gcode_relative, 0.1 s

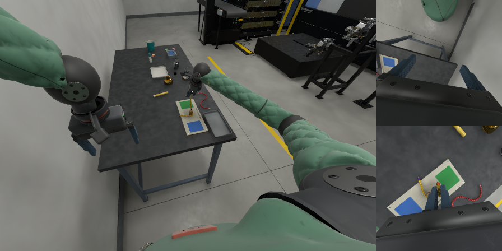R 854 -289 1007, 39 21 -90, 83 -50 25, 9. L 436 89 1209, 0 0 -100, 0 100 0, 110. Camera 138 -30 1565, 63 -23 -75, -34 -94 0

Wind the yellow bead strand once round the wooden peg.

T1 G91 G1 X-7.1 Y11.0 Z-7.1 A-0.7 B0.1 C1.3 S6.5
T2 G91 G1 X-0.6 Y0.6 Z0.2
